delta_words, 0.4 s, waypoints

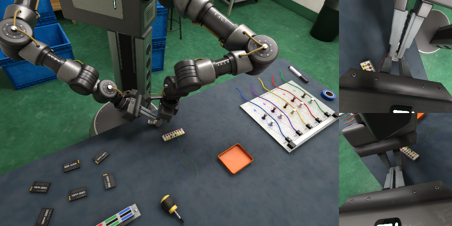R -18 679 544, 82 57 -5, -6 0 -100, 4. L 9 705 547, -26 97 2, 7 0 100, 19. Camera 1502, 6 76 64, 100 -8 0

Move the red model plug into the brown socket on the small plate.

R left 8 up 5 away 9 close 4 L right 0 close 19
